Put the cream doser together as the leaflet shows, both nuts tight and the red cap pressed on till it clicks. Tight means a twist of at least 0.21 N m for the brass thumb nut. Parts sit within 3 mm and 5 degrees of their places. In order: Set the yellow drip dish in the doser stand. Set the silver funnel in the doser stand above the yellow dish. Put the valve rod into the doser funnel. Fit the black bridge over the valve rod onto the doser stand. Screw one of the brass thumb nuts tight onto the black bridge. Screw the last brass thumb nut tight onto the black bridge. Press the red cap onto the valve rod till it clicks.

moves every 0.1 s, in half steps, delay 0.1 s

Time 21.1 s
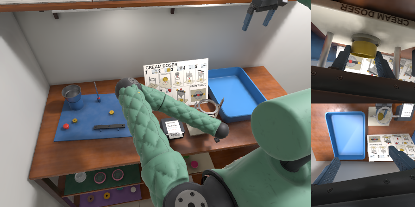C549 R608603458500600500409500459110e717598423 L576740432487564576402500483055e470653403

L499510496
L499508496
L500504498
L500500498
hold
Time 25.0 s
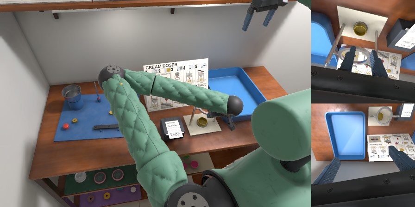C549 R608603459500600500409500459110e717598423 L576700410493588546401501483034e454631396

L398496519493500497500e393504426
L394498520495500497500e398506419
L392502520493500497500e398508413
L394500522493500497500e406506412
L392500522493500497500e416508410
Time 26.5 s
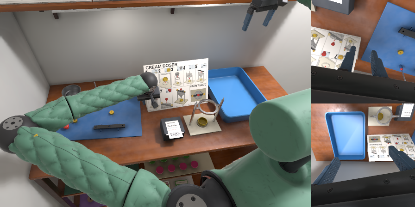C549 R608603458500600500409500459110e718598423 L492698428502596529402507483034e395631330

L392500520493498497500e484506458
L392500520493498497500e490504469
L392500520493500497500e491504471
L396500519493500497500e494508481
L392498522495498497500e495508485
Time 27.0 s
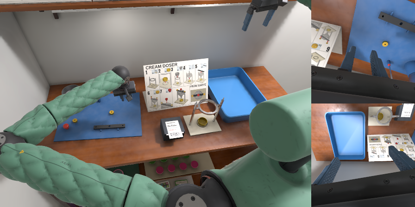C549 R608603458500600500409500459110e718599423 L460699435505597523402510482034e390633316

L394498520495498497500e499506494
L396500519493500497500e500504502
L394500520493500497500
L392496522495498497500
L394502520495498497500
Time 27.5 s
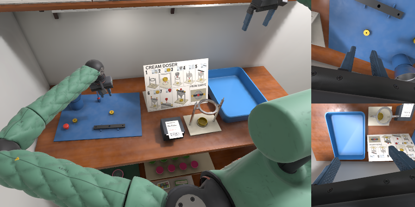C549 R608602458500600500409500459110e718599423 L431699442509598517403512481034e388633312

L396500519493500497500e507504525
L396498519493500497500
L394498520495498497500
L398502519495498497500
L394498522494500499500e517508556
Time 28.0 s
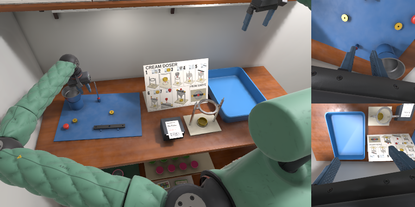C549 R608603458500600500409500459110e718599423 L405700447512599512403515479034e389635315

Re493494505 L398498521494500499500e520504563
L398500521493498497500e525506569
L406500518495498497500
L420496517496500499500
L445498510
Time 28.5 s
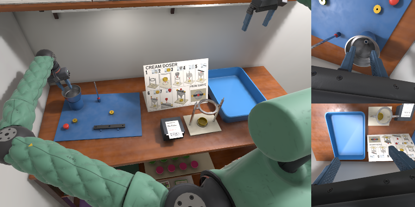C549 R608603458500600500409500459110e718598422 L374700454517598506404517478034e393636326

L469498506
L488496500
hold
L502496498500498500500
hold
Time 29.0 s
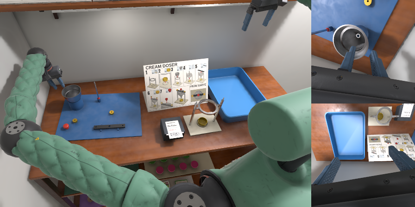C549 R608603458500600500409500459110e718598422 L366701456517599504404517477034e395637332

L500500498
L498506500
L497516505
L496532509
L494544511e522526555
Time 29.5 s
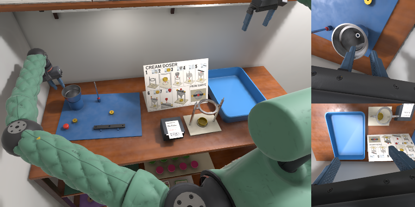C549 R608603458500600500409500459110e718598422 L365703457517598504404517477034e396638333

L496546509
L497542507
L500540500
L502534498
L499522496
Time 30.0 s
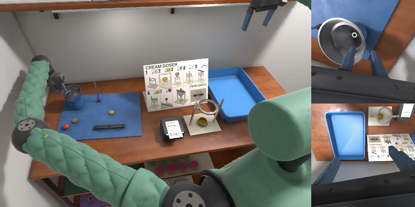C549 R608603458500600500409500459110e718598422 L364715459517598504404517477034e398644338

L502514498
hold
hold
L502496498498500500466
hold
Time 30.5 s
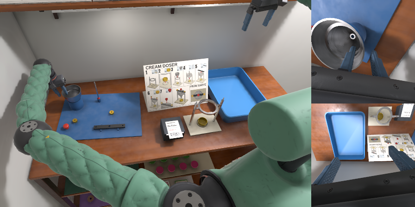C549 R608603458500600500409500459110e718598422 L364719459517598504404517477034e398646338

hold
L499496496
hold
hold
L499488496
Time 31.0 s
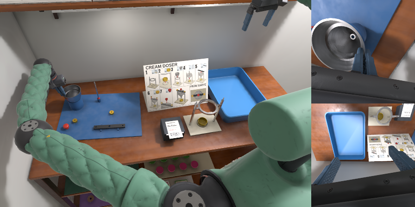C549 R608603458500600500409500459110e718598422 L364719459517598503404517477004e399646339

L499478496
L500460498
L502444498e511482524
L504428497e510472522
L506420497e510472519
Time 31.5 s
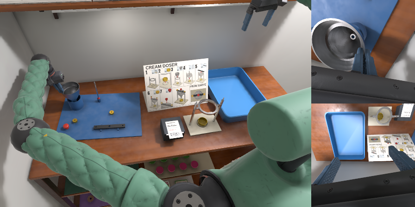C549 R608603458500600500409500459110e718598422 L363711459516599503404517476004e398642338

L518424497502502500500e506478511
L533434492e501482508
L555440490500504498500e500482500
L577452488500506498500e498486490
L593460485500508500500e496488489
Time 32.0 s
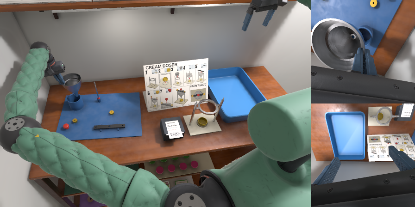C549 R608603458500600500409500459110e718598422 L373693458516599503404517479004e396634333

L601462483500508498500e497492493
Re490500512 L607462484500508498500e501490496
L607466482500508498500e500492502
L605466483500508498500e503492504
L605464485500506498500e506488509
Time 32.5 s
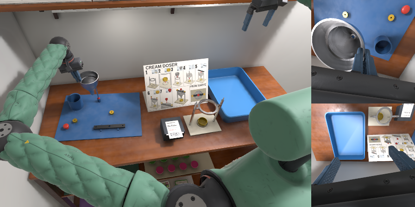C549 R608603458500600500409500459110e718598423 L397685454516599502402516485004e393629325

L605466483500506498500e506490511
L605462483500508498500
L603464483500508498500
L603468483500508498500
L605464483500508498500e511486526
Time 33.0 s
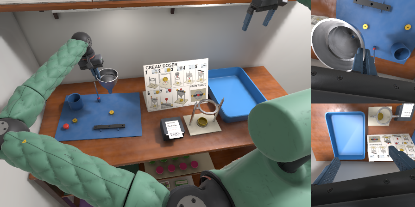C549 R608603458500600500409500459110e718599423 L428675450516599501402516493004e393625324

L605464483500508498500e514482534
L605464485500508498500e514488534
L605466485500508498500e518490539
L603464483500508498500e520484541
L601466483500508498500e523484545
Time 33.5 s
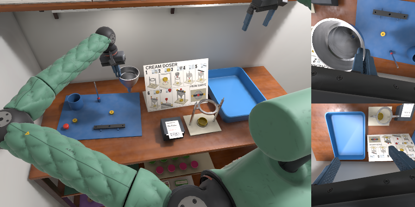C549 R608603458500600500409500459110e718598423 L456667446517599500401517500004e395620329

L602466481500508498500e523486545
L603466483500508498500e525486548
L603472485500508500500e528486552
L605482486500508500500e531492557
L605492486500506498500e533494559
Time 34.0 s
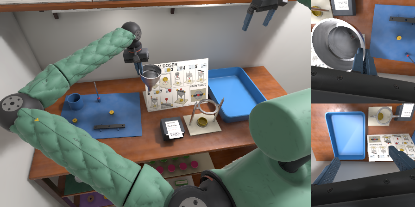C549 R608603458500600500409500459110e718599423 L485659442516599498402516507004e401614339

L604498489500506498500e535494559
L606498488502508498500e543496565
L608498488502508498500e545500567
L608500488500508498500e550500570
L606500490500508500500e554494569
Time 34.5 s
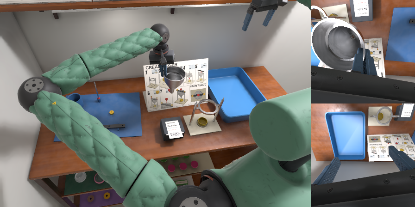C549 R608603459500600500409500459110e718598423 L514660440517599497402517514004e411611354

L606500490500508500500e558498571
L606500488500508498500e560500568
L608500488500508498500e563498568
L604500489502508498500e567498565
L597510488502508498500
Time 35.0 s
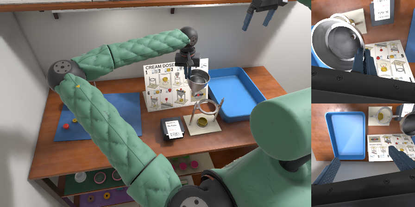C549 R608603459500600500409500459110e718598423 L544661438516599496404517521004e426608371

L587522488500506498500
L567536488500506500500
L548544487500506500500
L526538489500504498500
L513524492
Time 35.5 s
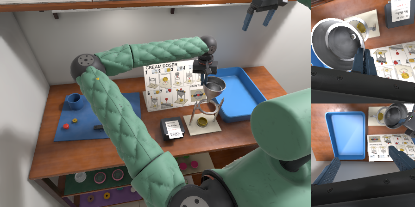C549 R608603459500600500409500459110e717598423 L563670435516599495405517527004e440610384

L503510493
hold
hold
hold
L502504498e507506507
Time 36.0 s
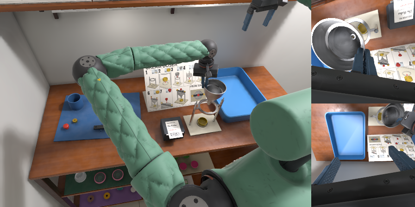C549 R608603458500600500409500459110e717598423 L564673435516599495405517527004e440613385

L500514498
L500532498
L500550498
L500564498
L500568498e504544511
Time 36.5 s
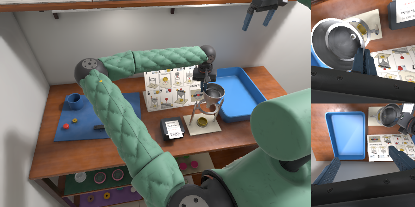C549 R608603458500600500409500459110e717598423 L565682435516599495405517527004e441616386

L499564496e506542511
L499556496500502500500e508536511
L499544496
L499530496
L499520496
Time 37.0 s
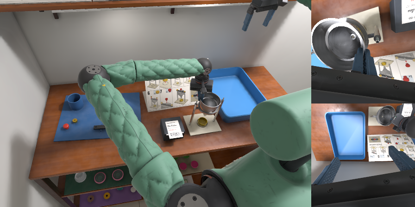C549 R608603458500600500409500459110e717598423 L564698435516599494405517528004e441625388

L499518496
L500510498
L500504498
L499500496
L499498496
